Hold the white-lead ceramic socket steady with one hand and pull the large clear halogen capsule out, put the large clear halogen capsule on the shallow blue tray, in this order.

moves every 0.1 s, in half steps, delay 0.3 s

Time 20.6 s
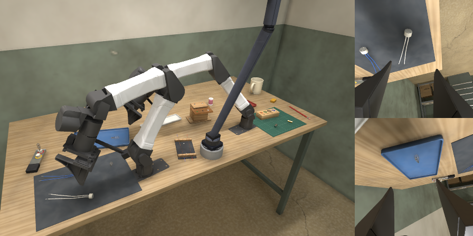C531 R449642482432573489510494401075 L428641393462591481499479402075

hold
hold
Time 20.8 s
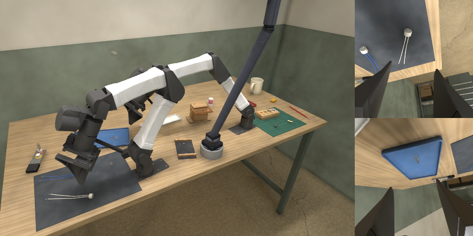C531 R449642482432573489510494401075 L428641393462591481499479402075

hold
hold
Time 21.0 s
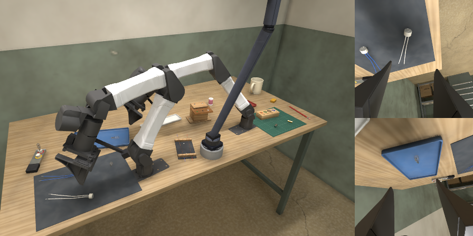C531 R449642482432573489510494401075 L428641393462591481499479402075

hold
hold
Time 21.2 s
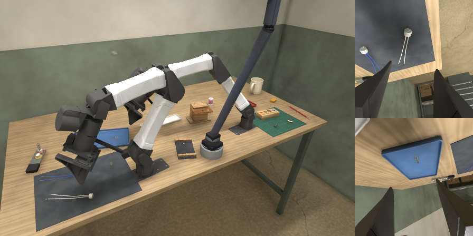C531 R449642482432573489510494401075 L428641393462591481499479402075

hold
hold
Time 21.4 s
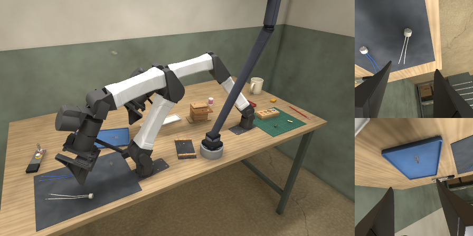C531 R449642482432573489510494401075 L428641393462591481499479402075

done
